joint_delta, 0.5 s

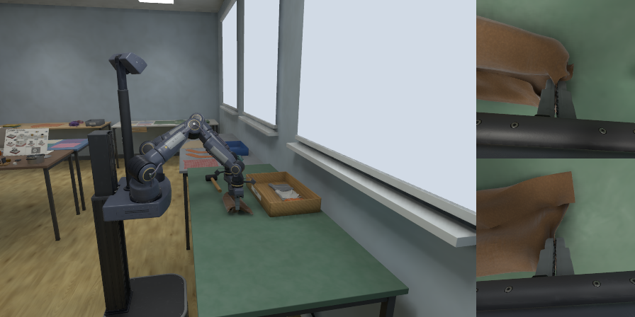R joints -38 72 -59 87 -132 -51 -28, 534 -161 41, 0 0 -100, 1 -100 0, 2. L joints -8 61 12 82 -40 50 56, 533 55 40, 0 0 -100, -21 98 0, 2. Torso joints 595. Base. Camera 260 -1587 688, 19 95 -25, 98 -19 0

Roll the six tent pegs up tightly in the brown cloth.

R486485492516494495499498 L496483502514504505504498 B500500500
